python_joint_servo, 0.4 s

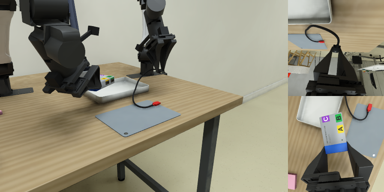R joints 19 34 78 77 61 68, 371 -66 87, -29 41 -86, 79 62 3, 60. L joints 26 -14 125 42 102 18, 321 199 92, 49 0 -87, 7 100 3, 19. Camera 949 -218 263, -82 46 -34, 49 87 1
right.servo_j([0.337, 0.602, 1.356, 1.341, 1.067, 1.195])
right.gripper.move(0.060)
left.servo_j([0.447, -0.244, 2.186, 0.730, 1.781, 0.319])
left.gripper.move(0.019)

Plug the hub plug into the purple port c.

right.servo_j([0.527, 0.607, 1.273, 1.260, 1.033, 1.461])
right.gripper.move(0.050)
left.servo_j([0.364, -0.405, 2.228, 0.812, 1.596, -0.103])
left.gripper.move(0.009)
